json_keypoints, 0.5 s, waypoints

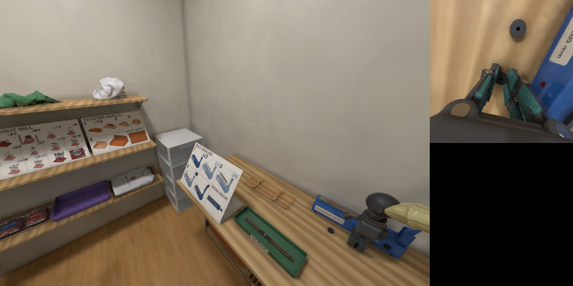R 762 -304 24, 0 -1 -100, 95 -32 0, 22. Camera 130 45 688, 78 45 -43, 50 -87 0
{"arm": {"points": [762.0, -303.7, 144.4, 742.0, -297.8, 24.5, 781.4, -311.0, 24.4]}}

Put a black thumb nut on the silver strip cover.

{"arm": {"points": [772.3, -313.6, 231.5, 755.8, -310.5, 111.4, 789.0, -321.6, 111.6]}}
